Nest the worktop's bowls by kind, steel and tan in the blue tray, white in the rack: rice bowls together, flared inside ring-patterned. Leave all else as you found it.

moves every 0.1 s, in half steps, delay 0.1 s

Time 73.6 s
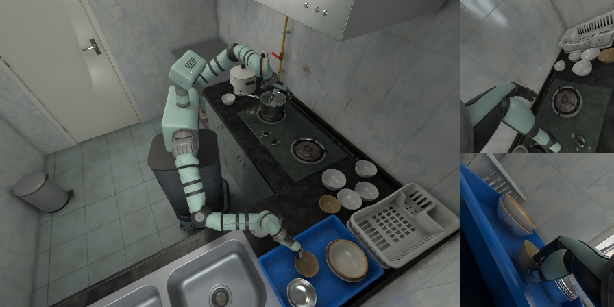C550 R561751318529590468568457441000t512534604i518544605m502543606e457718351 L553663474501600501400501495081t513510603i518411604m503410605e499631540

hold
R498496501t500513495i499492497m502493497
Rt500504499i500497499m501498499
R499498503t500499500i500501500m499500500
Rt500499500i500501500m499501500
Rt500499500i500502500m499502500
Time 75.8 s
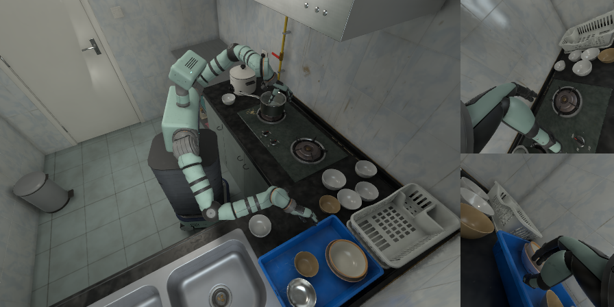C550 R580737354541589478580454462028t513519605i518559606m504560605e471718357 L553663474501600501400501495081t513510603i518411604m503410605e499631540

R554502591502474493500e546506532
R553504589500476494500
R551510582501480496500
R545516573501482497500
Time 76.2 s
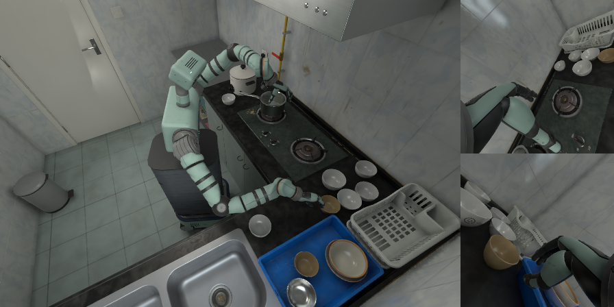C550 R593739373547587486584451476028t513519605i518559606m504560605e481720365 L553663474501600501400501495081t513510603i518411604m503410605e499631540

R533520550501488497500
R518518526501494497500
R506510511
hold
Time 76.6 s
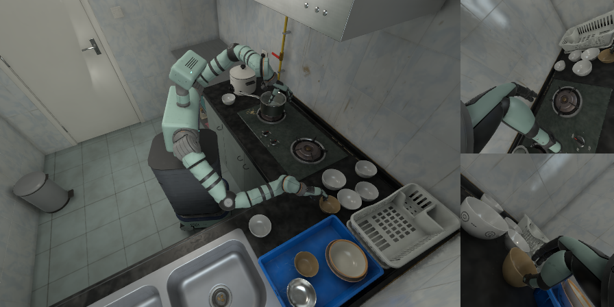C550 R599743380549587489584450481028t513519605i518559606m504560605e485721370 L553663474501600501400501495081t513510603i518411604m503410605e499631540

hold
hold
R503514497t500503500i500496500m500497500
R511532494498500501500t500506500i500494500m500495500
R511536496i500493500m500495500
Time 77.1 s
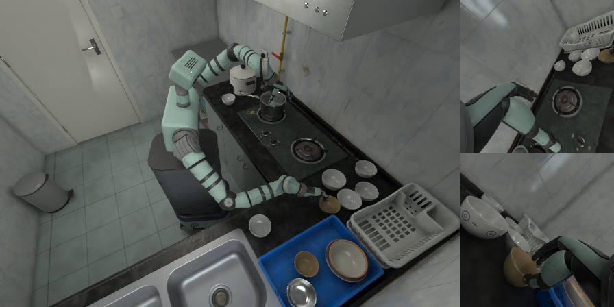C550 R599746380549587489584450481025t513521605i518557606m504558605e486722371 L553663474501600501400501495081t513510603i518411604m503410605e499631540

R508530497t500505500i500493500m500495500
R504520499t500504500i500493500m500495500
R500510500t500504500i500493500m500495500
Rt500505500i500493500m500495500
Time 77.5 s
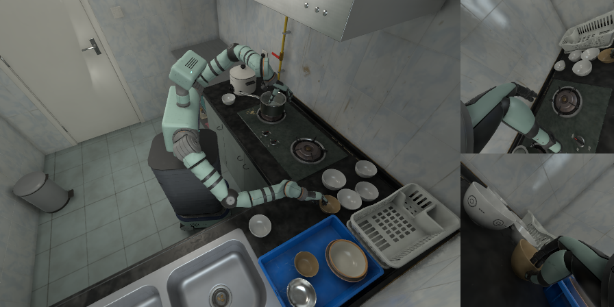C550 R602753379548587489585450481011t513527605i518549606m504552605e487723373 L553663474501600501400501495081t513510603i518411604m503410605e499631540

Rt500505500i500494499m500494500
Rt500505500m500494500
Rm500494500
Rt500505498i499495498m500499499
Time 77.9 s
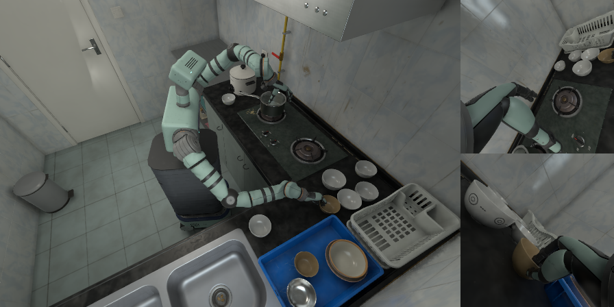C550 R601753379549587489585450481001t513531605i518544606m504546606e487723374 L553663474501600501400501495081t513510603i518411604m503410605e499631540

Rt501515494i499489496m500497497
Rt503523489i498484492m500494495
Rt503524488i498483491m500492495
Rt503524489i497483492
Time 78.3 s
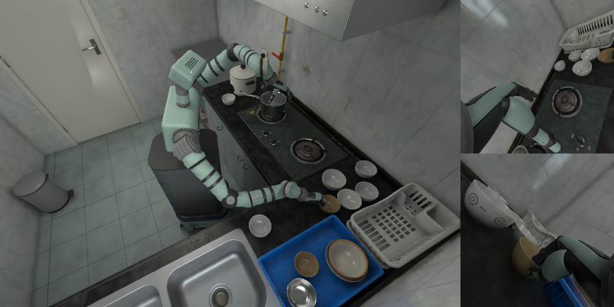C550 R601753379549587489585450481000t512533604i518542605m503545605e487723374 L553663474501600501400501495081t513510603i518411604m503410605e499631540

Rm501492496
Ri498482491
hold
hold
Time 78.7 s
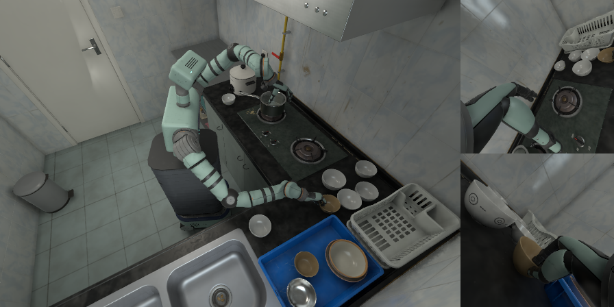C550 R601753379549587489585450481000t512532604i518541605m503545604e487723374 L553663474501600501400501495081t513510603i518411604m503410605e499631540

R490490502
R484478502
R485456499
R487432494500502500500e499476475
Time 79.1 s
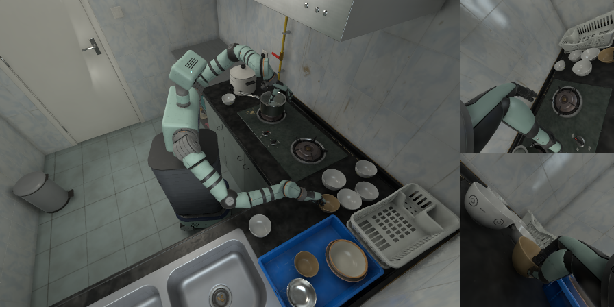C550 R600750378548587489585450481000t512532604i518541605m503545605e485722371 L553663474501600501400501495081t513510603i518411604m503410605e499631540

R482418479500508500500e495472470
R471414461500512500500t505525488i498484492e488474466
R460426442500514500500e478476461
R451444428500516500500e468480458
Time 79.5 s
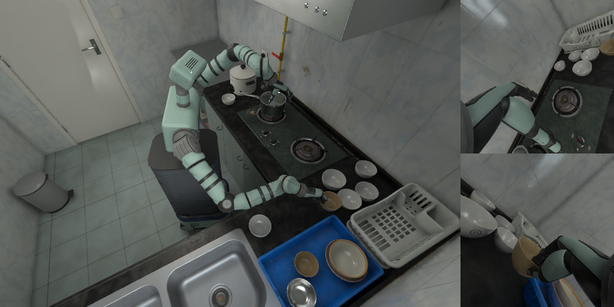C550 R595733372548587486583450475000t512532604i518541605m503545605e482717363 L553663474501600501400501495081t513510603i518411604m503410605e499631540

R446460420500520500500
R444472416498520501500
R444482416500520500500
R444492414500522500500
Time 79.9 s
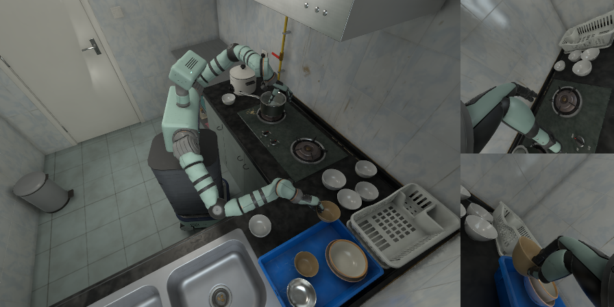C550 R583726354545587479579450464000t512533604i518541605m503545605e472714354 L553663474501600501400501495081t513510603i518411604m503410605e499631540

R441496413498522501500
R441500413498522501500
R441504413500520500500e453488476
R444508414500518500500e454488478
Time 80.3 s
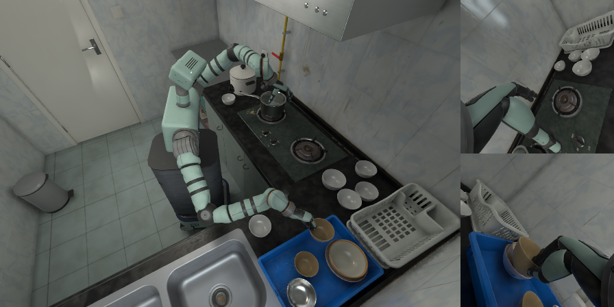C550 R570726335541587472572450452000t512533604i518541605m503545605e460712348 L553663474501600501400501495081t513510603i518411604m503410605e499631540

R446514420498516501500e459494485
R454520431498514501500e465498491
R469524456499510498500
R484522480
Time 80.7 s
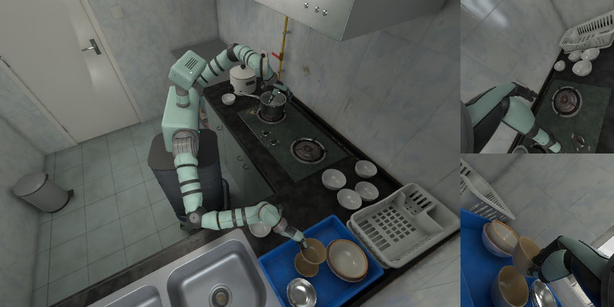C550 R560730318538587468567450445000t512533604i518541605m503545605e452711346 L553663474501600501400501495081t513510603i518411604m503410605e499631540

R492512495498502501500
hold
hold
hold
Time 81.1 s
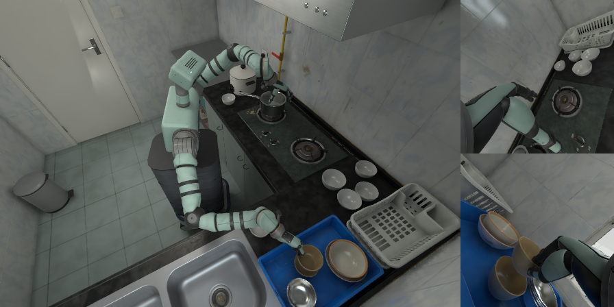C550 R559733316538587467566450444000t512533604i518541605m503545605e452712346 L553663474501600501400501495081t513510603i518411604m503410605e499631540

hold
R499506496504500501500
R498520494509498501500
R498532494511496502500
R498538494513496502500t506525488m501493497
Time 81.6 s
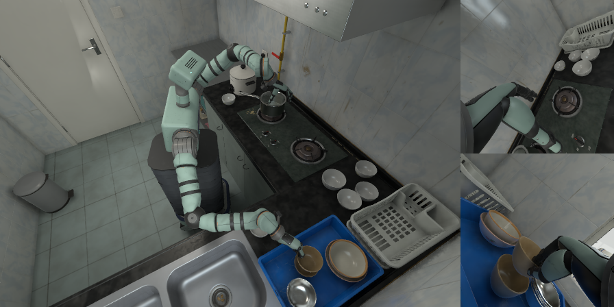C550 R559737315537588472567453443000t512533604i518541605m503545605e452712347 L553663474501600501400501495081t513510603i518411604m503410605e499631540

R497536497511496502500
R497530499507496502500
R498520501
R497510503
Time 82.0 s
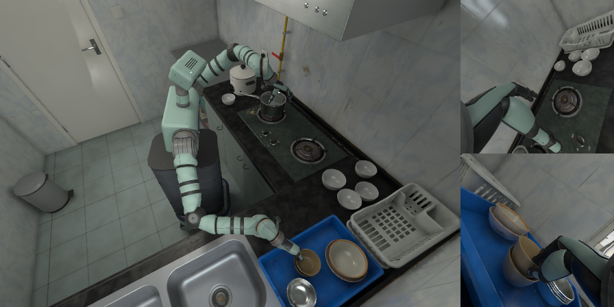C550 R559746314537591479569458441000t512533604i518541605m504545605e452714347 L553663474501600501400501495081t513510603i518411604m503410605e499631540

hold
hold
hold
R498498501t504519492i498487494m500494497
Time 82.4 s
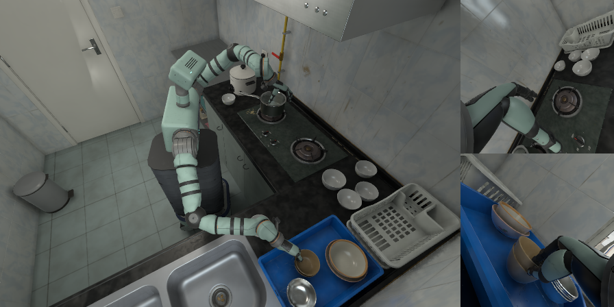C550 R559747315537591479569458441000t512533604i518541605m504545605e452714347 L553663474501600501400501495081t513510603i518411604m503410605e499631540

Rt501507498i499495498m500498499
Rt500499500i499500500m500501500
Rt500499500i500501500m500501500
Rt500498500i500502500m500502500
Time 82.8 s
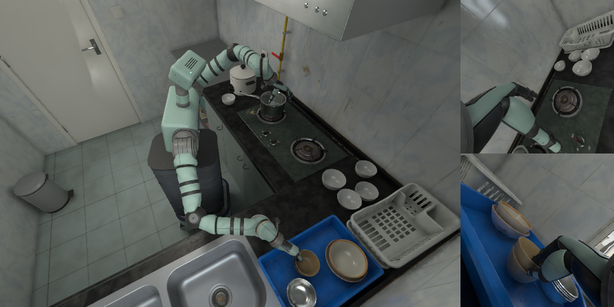C550 R558747315537591479569458441001t512531604i518543606m504546605e452714348 L553663474501600501400501495081t513510603i518411604m503410605e499631540

Rt500498500m500502500
R498494501t500494500i500507500m500506500
Rt501488500i500514499m500511500
R495488504t501487500i500514500m499510500
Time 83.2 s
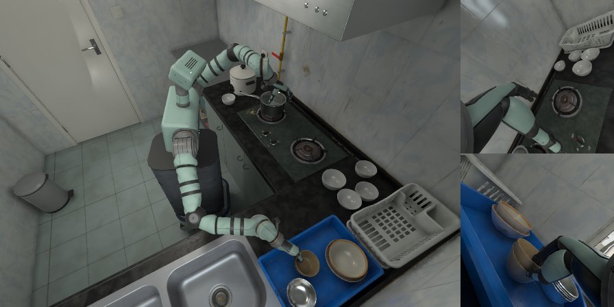C550 R559747314537591479569458441009t512527604i518547606m504551605e452714347 L553663474501600501400501495081t513510603i518411604m503410605e499631540

R493480509t500493500
R486472516t500498500
R477466525500502500500m500501500
R463466539500504500500t500501500e470496494
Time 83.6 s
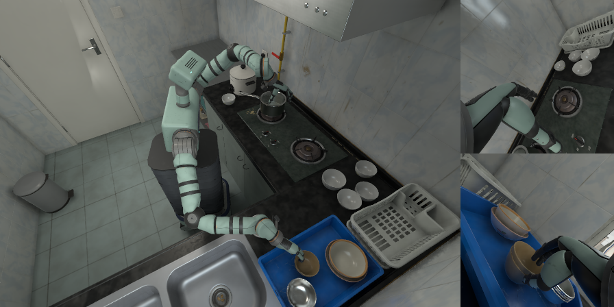C550 R557743317537591479569458441028t513518604i518559606m503559605e449713346 L553663474501600501400501495081t513510603i518411604m503410605e499631540

R451470554498508501500e463506498
R443476565496512501500e462522507
R437482574496516501500e467536516
R436488576496518501500e473544525
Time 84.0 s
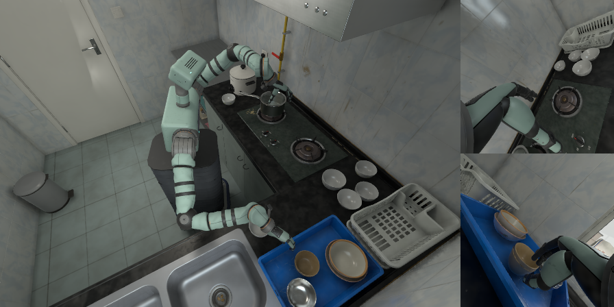C550 R546737329535590475565457437028t513519604i518559606m504559605e440717348 L553663474501600501400501495081t513510603i518411604m503410605e499631540

R434494577496520501500e480552533
R433496575496522501500e487558541
R436498576494522502500e492562550
R436502576494520502500e494564560
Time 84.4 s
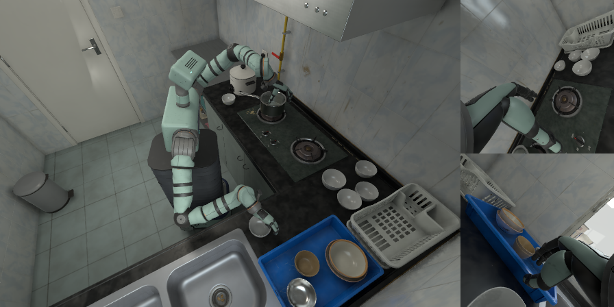C550 R532737345531589467555455429028t513519604i518559606m504559605e436729356 L553663474501600501400501495081t513510603i518411604m503410605e499631540

R436504576496518501500e493564564
R440510570497516503500e491556563
R447516559497514503500e486544556
R466518540
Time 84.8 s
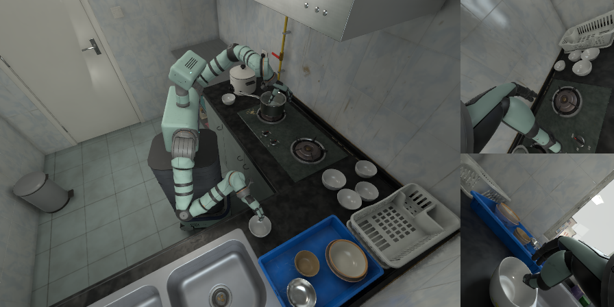C550 R518738360525588461546453425028t513519604i518559606m504559605e432741369 L553663474501600501400501495081t513510603i518411604m503410605e499631540

R482518521498504501500
R493512509
hold
hold
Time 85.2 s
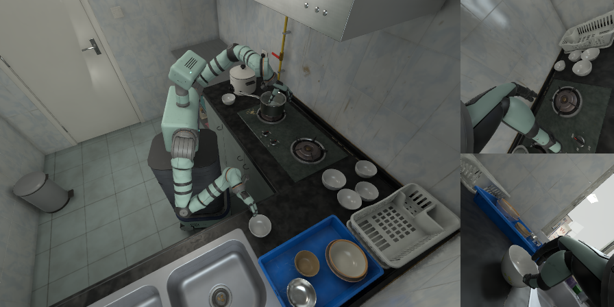C550 R515742364524588459544453424028t513519604i518559606m504559605e431742371 L553663474501600501400501495081t513510603i518411604m503410605e499631540

hold
R501514496501500502500t500503500i500496500m500497500
R503534490t500505500i500494500m500495500
R505536490i500494500m500495500
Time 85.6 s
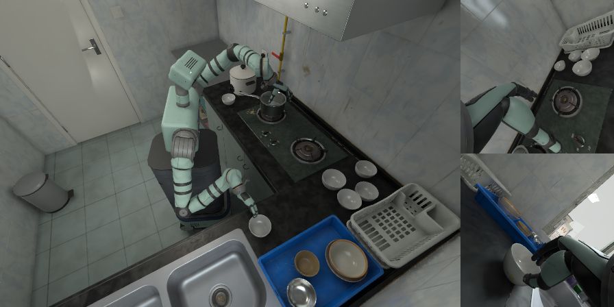C550 R516746363523588459544453424023t513521604i518556606m504557605e429741370 L553663474501600501400501495081t513510603i518411604m503410605e499631540

R504530492t500504500i500494500m500495500
R501520497t500504500i500494500m500495500e498492490
R500510500t500504500i500493500m500494500
R500504500t500504500i500493500m500494500
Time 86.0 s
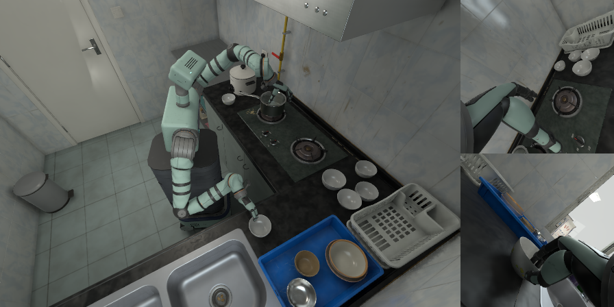C550 R517752362523588459544453424011t513526604i518549606m504551606e428740369 L553663474501600501400501495081t513510603i518411604m503410605e499631540

R498498501t500504500i500493499m500494499
Rt500504500m500494500
Rt500505500m500495500
Rt500505498i499496498m500499499
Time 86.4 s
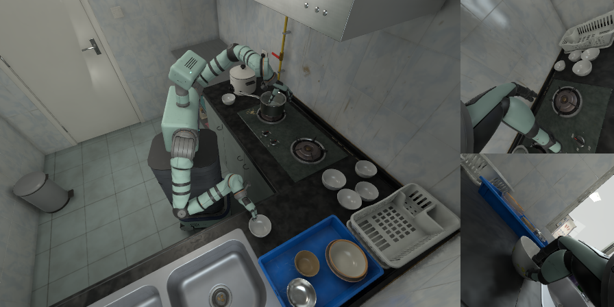C550 R517752361523588459544453424002t513529605i518543605m504544606e428740368 L553663474501600501400501495081t513510603i518411604m503410605e499631540

Rt501513495i498491496m500498497
Rt502521491i498486494m500495496
Rt502521490i499486493m500494496
Rt503521491i499484493m500493497
hold
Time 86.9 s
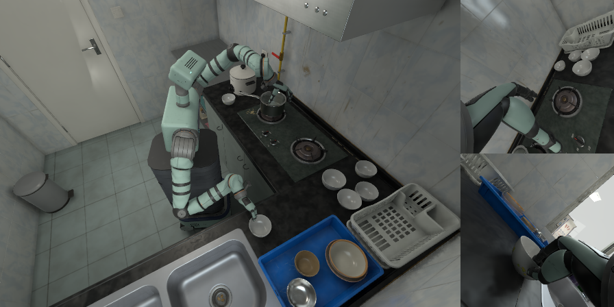C550 R517752361523589460544453423000t512532604i517542605m503544604e428740368 L553663474501600501400501495081t513510603i518411604m503410605e499631540

Rt503521490i499484492
Rt503522490i499484492m501493496
Rt503523489
hold
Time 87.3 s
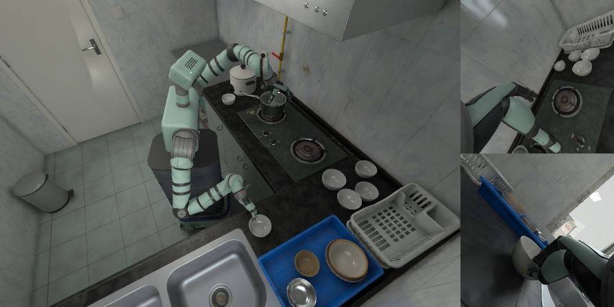C550 R517752361523589460544454423000t512531604i517541605m503543605e428740368 L553663474501600501400501495081t513510603i518411604m503410605e499631540

hold
R498486501
R498470501
R500448500
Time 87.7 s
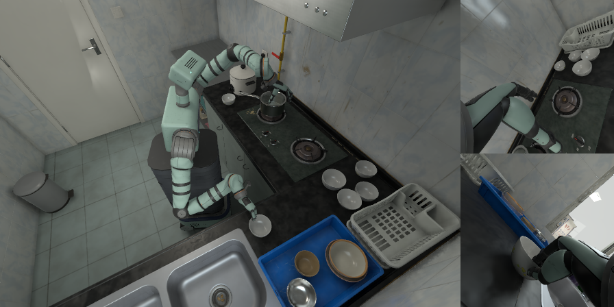C550 R517750361523589460545454423000t512532604i517541605m503544605e429740369 L553663474501600501400501495081t513510603i518411604m503410605e499631540

R503428497500500500500e532508506
R510412488e550506503
R518402479501500502500e567504503
R526402467503500501500e581496501
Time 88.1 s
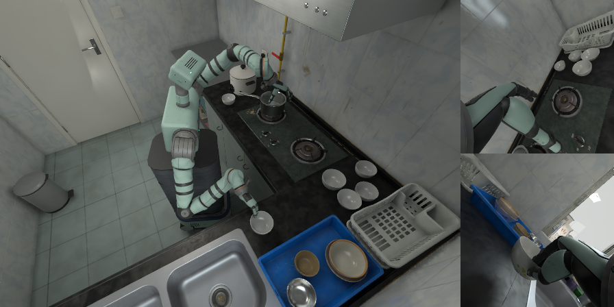C550 R519734359523589461545455423000t512532604i517541605m503544605e439741370 L553663474501600501400501495081t513510603i518411604m503410605e499631540

R536410457e584486491
R543422448500498500500e577472479
R550432439501498502500e566458466
R556444431503498501500e552446456
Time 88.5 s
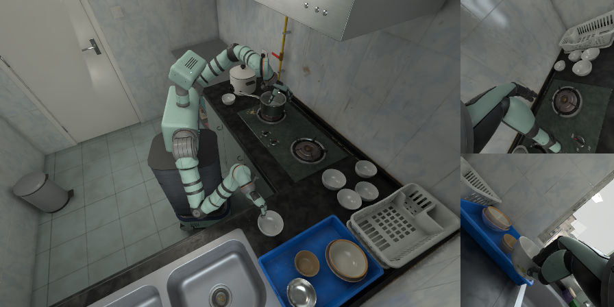C550 R528717348522590463546457423000t512532604i517541605m503544605e456736366 L553663474501600501400501495081t513510603i518411604m503410605e499631540

R559456428e536440453
R562468425500498500500e527438452
R562478425500498500500e522438456
R561486427
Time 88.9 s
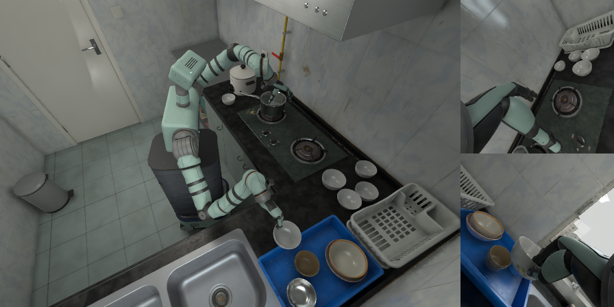C550 R541709332520592466548460422000t512532604i517541605m503544605e464723356 L553663474501600501400501495081t513510603i518411604m503410605e499631540

R555490434499498498500
R538494452
R521496471
R509498488
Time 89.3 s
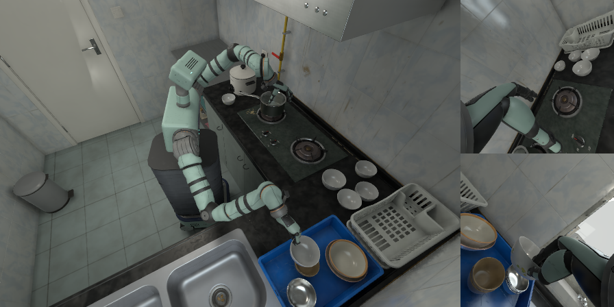C550 R552708319520592467549461422000t512532604i517541605m503544605e468715353 L554663474501600501400501495081t513510603i518411604m503410605e499631541

R501496497
hold
hold
hold
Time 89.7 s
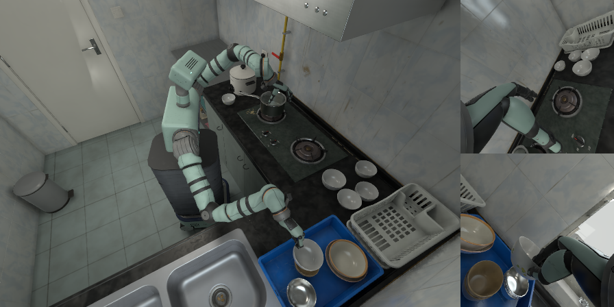C550 R553708317521592466549460422000t512532604i517541605m503544605e468715353 L553663474501600501400501495081t513510603i518411604m503410605e499631540

Rt504522490i498483491 B504494507
B510484518
B516473530
B522464540
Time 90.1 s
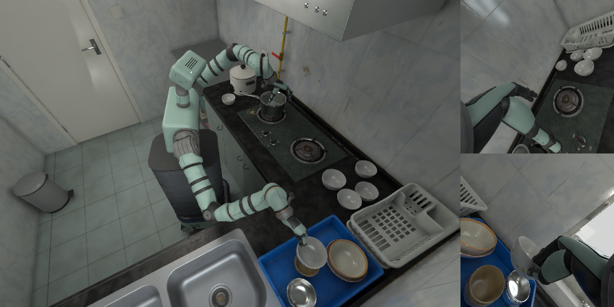C550 R561707319522591466552460424000t512532604i518541605m503544605e478715349 L555663476501600500400501491081t513510603i518411604m503410605e500632538

R504504492 B527457549
B531451555
B533449558
B533449559
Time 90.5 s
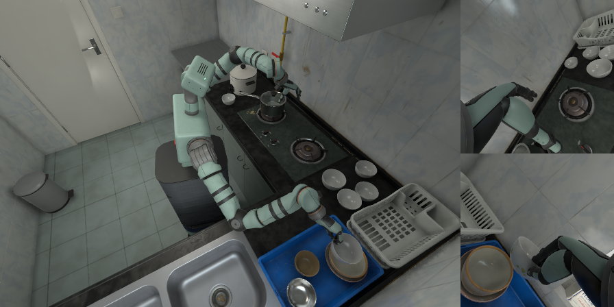C550 R598709323527592471563460433000t512532604i518541605m503544605e513715340 L569663476501600501403501476081t513510603i518411604m503410605e503632530

B531451556
B528455551
B524463542
B518472531
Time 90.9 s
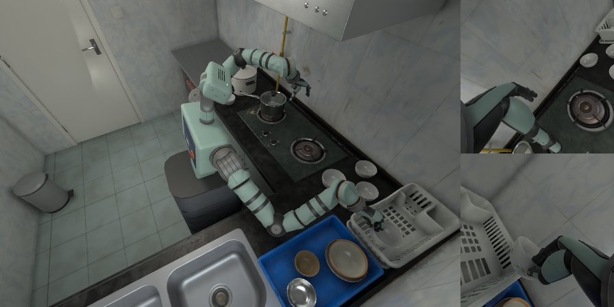C550 R636709334531592476573460444000t512532604i518541605m503544605e546715338 L582664481500600501408501460081t513510603i518411604m503410605e507631525

B511483520
B504493508
hold
hold
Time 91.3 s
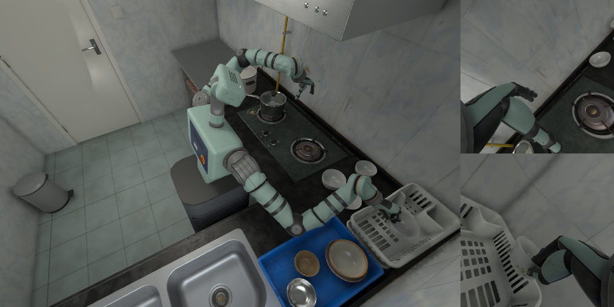C550 R647709340532592477576460448000t512532604i518541605m503544605e554715338 L585663483500600501410501456081t513510603i518411604m503410605e507631524

hold
hold
hold
hold
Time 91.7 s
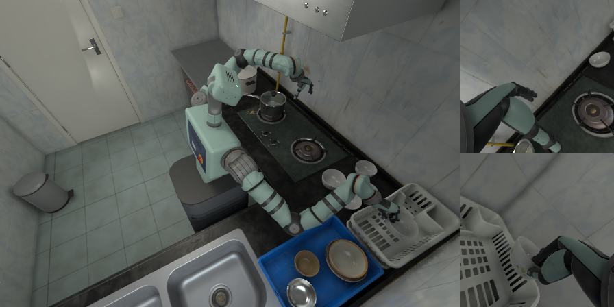C550 R646709339532592477576460448000t512532604i518541605m503544605e554715338 L585663483500600501410501456081t513510603i518411604m503410605e508631523

hold
hold
hold
R502496493t505522490
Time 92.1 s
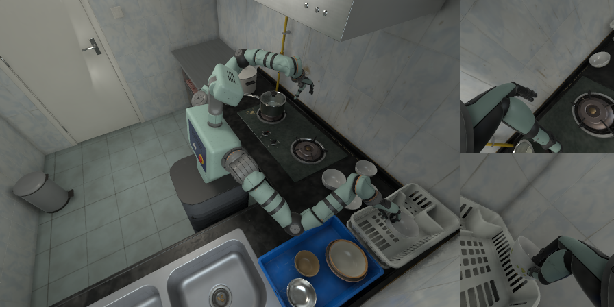C550 R646708339533592477575460448000t512532604i518541605m503544605e554715338 L584663483501600501410501456081t513510603i518411604m503410605e508631523

R506498487
R510514480500498500500
R511530477500494500500
R508544480500484500500
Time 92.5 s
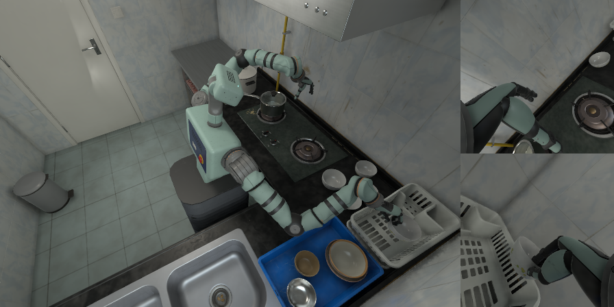C550 R648711336532592478576461449000t512532604i518541605m503544605e552714336 L585663483500600501410501456081t513510603i518411604m503410605e508631523

R503552486500474500500
R499550492503472501500
R497544497503476501500
R497534499500484500500
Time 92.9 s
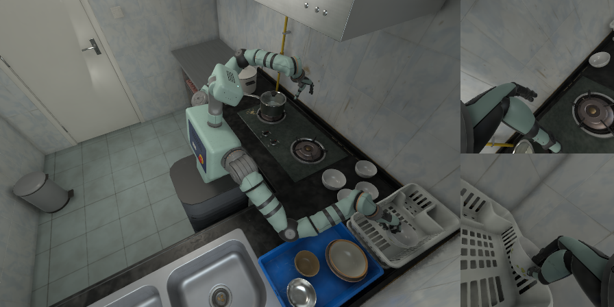C550 R650723333534593484585462463000t512532604i518541605m503544605e545715331 L584663483500600501410501456081t513510603i518411604m503410605e508631523

R496522501500490500500
R496508501
R496500499502498499500
hold
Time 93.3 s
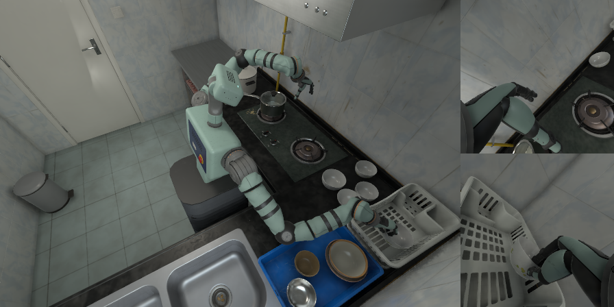C550 R650728333535593487587463468000t512532604i518541605m503544605e544716330 L585663483500600501410501456081t513510603i518411604m503410605e508631523

R496494501
hold
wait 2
R497492503
hold
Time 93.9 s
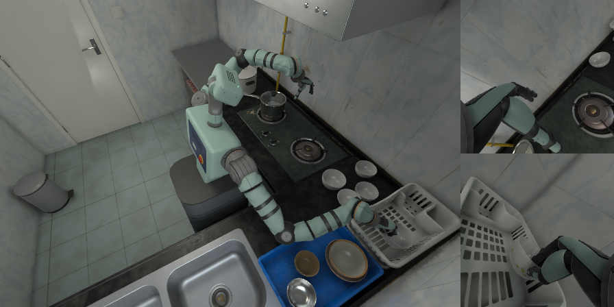C550 R650728333535593487587463468000t512532604i518541605m503544605e544716330 L585663483500600501410501456081t513510603i518411604m503410605e508631523

hold
hold
R496508499499500498500
R494524500501500496500
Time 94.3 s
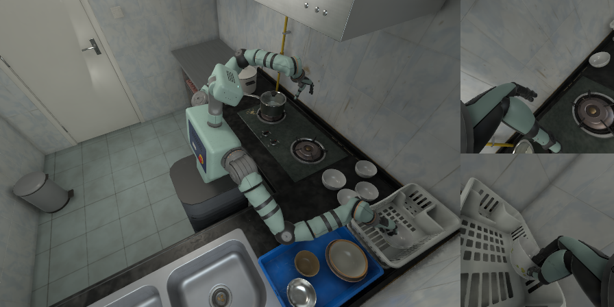C550 R650728333535593487587463468000t513532604i518541605m503544605e543716330 L585663483500600501410501456081t513510603i518411604m503410605e508631523

R494536500499498492500
R494544500501498491500
R496542499502500493500
R496532501
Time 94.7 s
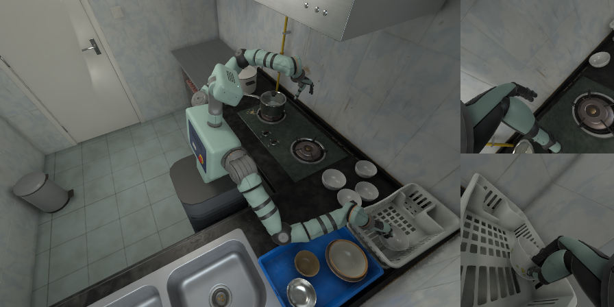C550 R649738333539591488586459469000t513532604i518541605m503544605e540722331 L585663483500600501410501456081t513510603i518411604m503410605e508631523

R496518501i498482490m501492495
R496510501
hold
hold
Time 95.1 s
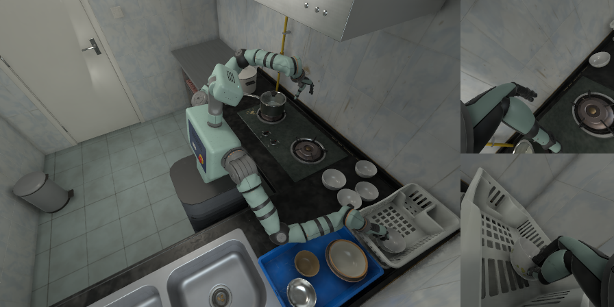C550 R649743333540591488585458468000t513532604i517541605m502544604e539723332 L585663483500600501410501456081t513510603i518411604m503410605e508631523

hold
R496496501t502511496i500491496m501496498
Rt499500500i501500500m500499500
Rt500499500i500501500m500501500
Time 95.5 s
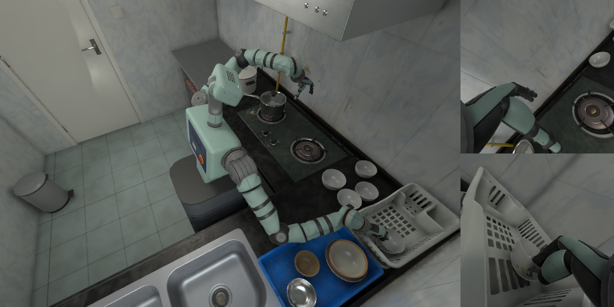C550 R649743333540591488585458468000t512531604i518542605m503544605e539723332 L585663483500600501410501456081t513510603i518411604m503410605e508631523

Rt500499500i499501500m500502500
Rt500499499i500502499m500502499
Rt500498500i500502500m500503500
Rt500492500i500513499m500509500
